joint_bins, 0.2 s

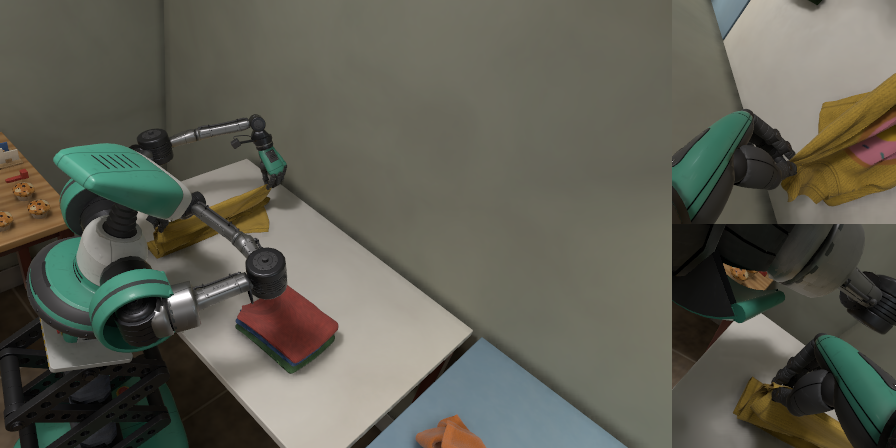R joints 116 8 -90 118 96 -38 6, 239 216 119, -6 19 -98, -26 95 20, 0, tips 14 36 125, 21 50 126, 3 52 127, -13 47 122, -28 49 109. L joints 106 51 -76 64 105 -83 -63, 644 328 120, 9 19 -98, -30 94 15, 0, tips 16 -38 125, 22 -54 126, 5 -50 127, -13 -47 122, -28 -49 109. Torso joints 142. Base. Camera -71 -1031 1197, 48 63 -61, 86 -48 18

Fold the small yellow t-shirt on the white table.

123 139 124 138 122 134 127 0 128 128 128 128 128 128 128 128 128 128 128 128 128 128 128 127 123 126 129 123 130 133 0 128 128 128 128 128 128 128 128 128 128 128 128 128 128 128 128 128 128 128
